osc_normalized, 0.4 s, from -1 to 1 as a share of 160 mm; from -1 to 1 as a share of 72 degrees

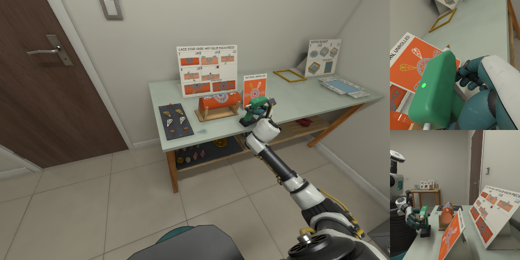R 563 -536 98, 94 -2 -34, -4 -100 -3, 72, tips 15 3 125, 21 90 125, 4 90 126, -12 91 122, -28 92 108. Base. Camera 162 -35 506, 62 -27 -74, -34 -94 6

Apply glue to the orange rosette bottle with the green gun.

[0.000, 0.000, 0.000, 0.000, 0.000, 0.000, -0.29, 0.000, -0.005, -0.006, 0.000, -0.030, 0.000, 0.000, -0.030, 0.000, 0.000, -0.030, 0.000, 0.000, -0.041, 0.001, 0.000, 0.000, 0.000]
